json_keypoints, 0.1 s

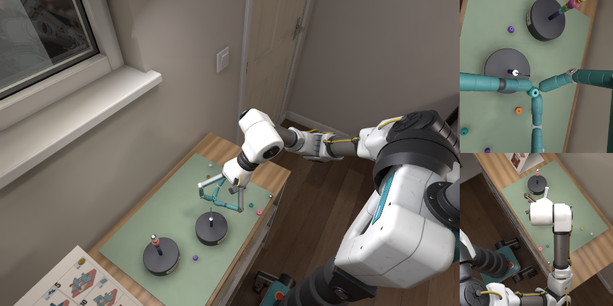R 426 40 1043, 34 39 -86, 94 -23 26, 12, tips 0 -13 167, 9 5 166, -11 8 167. Camera 155 367 1763, 35 -56 -75, -82 -57 4
{"arm": {"points": [386.2, -7.1, 1145.5, 411.4, 43.6, 1038.5, 441.4, 36.3, 1046.9], "thumb": [0.0, -13.0, 167.1], "index": [9.3, 5.2, 165.9], "middle": [-11.2, 7.5, 166.9]}}

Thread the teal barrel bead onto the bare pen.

{"arm": {"points": [386.1, -4.4, 1145.6, 412.6, 46.1, 1038.9, 440.2, 39.3, 1046.7], "thumb": [0.0, -11.9, 165.8], "index": [9.1, 5.2, 165.7], "middle": [-9.3, 5.4, 165.7]}}
